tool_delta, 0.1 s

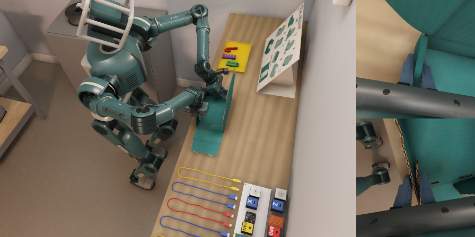R -9 1153 823, 6 99 13, 96 -2 -29, 14. L 134 1172 965, 53 83 -16, -28 0 -96, 9. Base. Camera 1198, -7 81 58, 100 9 0

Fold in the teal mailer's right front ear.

R491509485501500500523 L500498504501503499491 B500500500
